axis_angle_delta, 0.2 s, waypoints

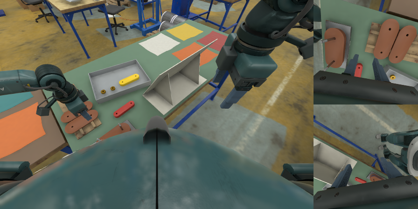R 314 -173 1184, 1 0 -100, -100 4 -1, 80. L 365 309 973, 0 0 -100, 74 68 0, 40. Base. Head 0 55. Camera 101 0 1422, 57 0 -82, 0 -100 0

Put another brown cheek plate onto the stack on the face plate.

right position: 0.0 0.0 0.0
left position: 2.2 3.3 -1.3; rotation: 0.84 -0.51 0.17 0.2
base: 0.0 0.0 0.0
head: 0.0 -0.1
